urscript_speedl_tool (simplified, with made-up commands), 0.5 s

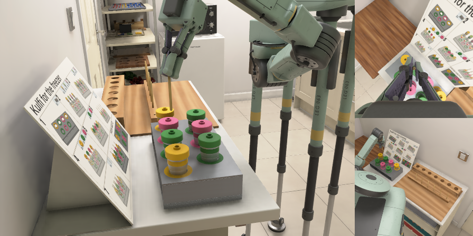R -25 160 675, -29 87 -40, -81 0 58, 5. Base. Camera 1296, -2 37 93, 100 4 0

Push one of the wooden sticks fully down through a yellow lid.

speedl(in_tool([0.046, -0.073, 0.059, 0.06, 0.00, -0.10]), a=5)
rq_move(254)
set_base([0.000, 0.000, 0.000])
